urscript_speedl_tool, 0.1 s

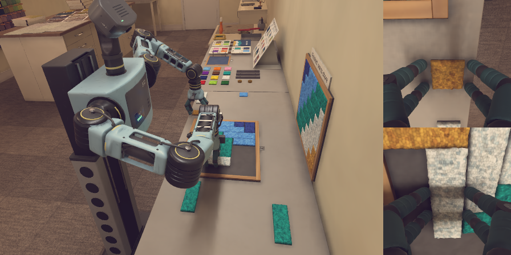R 34 686 845, 2 99 11, 18 -11 98, 43, tips 19 -29 131, 19 30 131, -19 30 131, -19 -30 131. L -20 696 1267, 0 100 0, -98 0 21, 52, tips 19 34 131, 19 -34 131, -19 -34 131, -19 34 131. Base. Camera 711, -4 53 85, 100 7 0

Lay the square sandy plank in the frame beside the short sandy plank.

speedl(in_tool([0.000, 0.000, 0.000, 0.00, 0.00, 0.00]), a=5) # right
rq_move(190) # right
set_thumb([0.000, -0.010, 0.010]) # right
set_index([0.000, 0.030, 0.010]) # right
set_middle([0.000, 0.030, 0.010]) # right
set_ring([0.000, -0.030, 0.010]) # right
speedl(in_tool([0.000, 0.000, 0.000, 0.00, 0.00, 0.00]), a=5) # left
rq_move(159) # left
set_thumb([0.000, 0.000, 0.000]) # left
set_index([0.000, 0.000, 0.000]) # left
set_middle([0.000, 0.000, 0.000]) # left
set_ring([0.000, 0.000, 0.000]) # left
set_base([0.000, 0.000, 0.00])
